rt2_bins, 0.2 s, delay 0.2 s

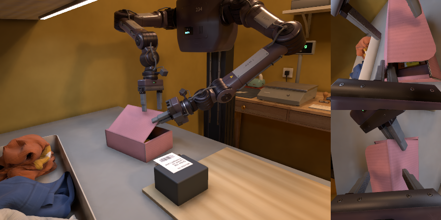R 476 42 170, 13 15 -98, 99 5 14, 80. L 523 113 137, 62 -67 -41, -57 -3 -82, 5. Base. Camera 1088 759 442, -66 -69 -29, -71 70 -4

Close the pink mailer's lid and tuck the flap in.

0 133 125 123 129 112 130 70 128 128 128 128 128 128 255 128 128 128
